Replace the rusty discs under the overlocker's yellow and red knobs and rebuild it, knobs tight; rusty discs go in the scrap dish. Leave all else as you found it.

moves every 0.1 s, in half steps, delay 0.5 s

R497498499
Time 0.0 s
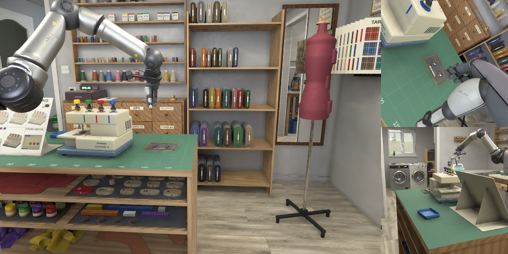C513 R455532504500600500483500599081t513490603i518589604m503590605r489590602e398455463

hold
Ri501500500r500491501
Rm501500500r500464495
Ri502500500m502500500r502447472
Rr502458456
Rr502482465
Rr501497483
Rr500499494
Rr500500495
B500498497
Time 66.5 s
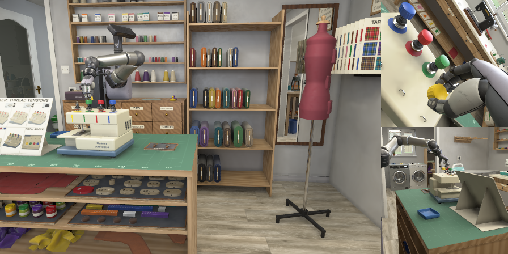C513 R367532579500600500492500400020t513522604i520554605m506555605r491536547e416477655

Rt500498500i500502500m500501500
Rt500497500i500503500m500503500
Rt500497500i500504500m500504500
Rt500494500i500507500m500507500r500499502
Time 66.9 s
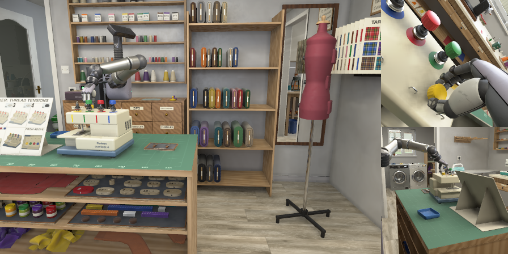C513 R367541579500600500483500402021t513522604i520554605m506555605r491536547e419483655

Rt500496500i500506500m500506500r501498505
Ri500504500r501498506
Ri500502500r500499505
Rr500500504
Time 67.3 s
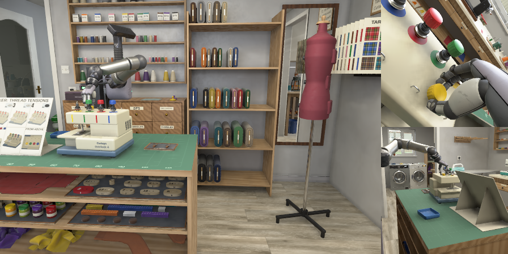C513 R367542579500600500483500402026t513519604i520557605m506557605r491536547e419483655

hold
Rr500500502
hold
hold
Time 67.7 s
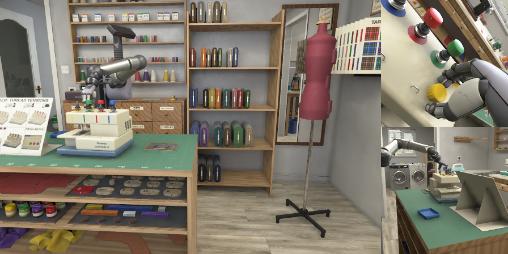C513 R367542579500600500483500402037t513514604i520564605m506564605r492534552e419483655

R499486503
R499472503
R501448502
R501430502
R497420499e495482507
R494424492e490486498
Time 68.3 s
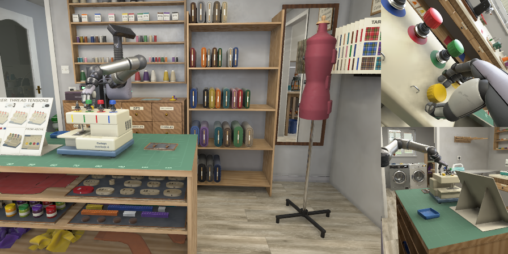C513 R367542579500600500483500402037t513514604i520564605m506564605r492534556e419483655

R481442476
R469462458
R459480443
R453496436
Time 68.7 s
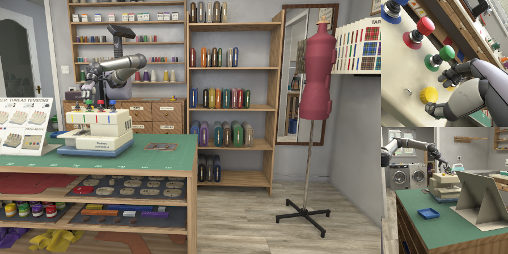C513 R367535579500600500483500402037t513514604i520564605m506564605r491534556e419481656

R460514444
R470532459e464520458
R484550477e483524471
R493562490
